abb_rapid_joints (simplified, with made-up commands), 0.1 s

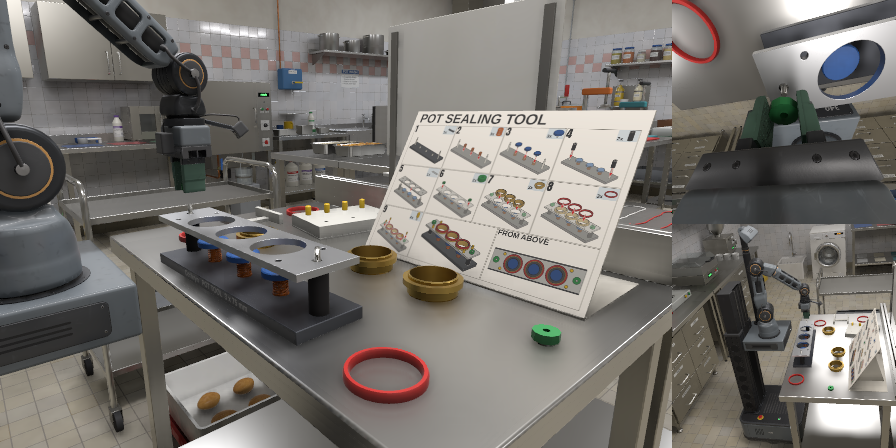R joints -12 -8 138 0 51 11, 328 55 144, 0 0 -100, 1 -100 0, 30. Torso joints 519. Base. Camera 24 -754 273, 60 76 -24, 78 -62 -1
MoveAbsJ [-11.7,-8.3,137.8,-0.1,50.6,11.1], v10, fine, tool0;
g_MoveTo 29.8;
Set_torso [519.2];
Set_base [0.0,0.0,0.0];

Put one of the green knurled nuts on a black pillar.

MoveAbsJ [-11.9,-8.6,138.1,0.0,50.8,11.3], v20, fine, tool0;
g_MoveTo 19.9;
